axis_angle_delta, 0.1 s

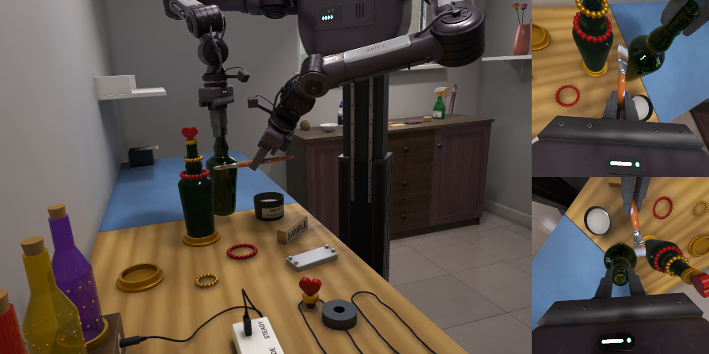R 329 -290 267, -1 0 -100, 100 9 -1, 26. L 352 -173 189, 1 -61 -80, -94 -29 20, 10. Base. Camera 1203 327 429, -84 -47 -27, -47 88 -6

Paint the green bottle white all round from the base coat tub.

right position: 0.1 0.0 0.1; rotation: 0.02 -0.07 1.00 9.5; gripper: 0.0
left position: 0.0 -0.3 -0.1; rotation: -0.48 0.18 -0.86 0.9; gripper: 0.0
base: 0.0 0.0 0.0
